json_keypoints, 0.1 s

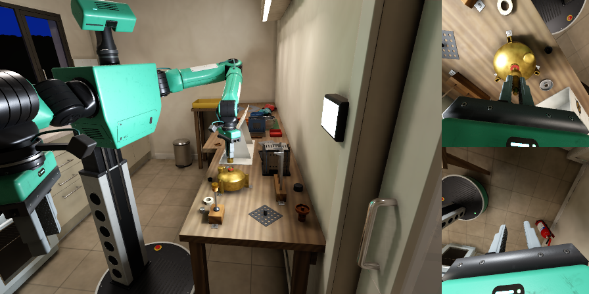R 424 -552 325, 0 -1 -100, 61 -79 0, 34. L 463 177 166, 0 1 -100, -79 62 1, 13. Base. Camera 789 -705 566, -36 86 -36, 93 37 -5
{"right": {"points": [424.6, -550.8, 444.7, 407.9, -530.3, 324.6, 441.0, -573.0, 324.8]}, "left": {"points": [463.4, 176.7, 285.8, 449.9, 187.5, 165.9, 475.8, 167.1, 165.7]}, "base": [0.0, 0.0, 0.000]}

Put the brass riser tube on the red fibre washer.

{"right": {"points": [424.1, -550.6, 444.9, 407.4, -530.2, 324.7, 440.5, -572.9, 325.0]}, "left": {"points": [464.0, 176.4, 284.5, 455.8, 183.2, 164.6, 471.4, 170.8, 164.5]}}
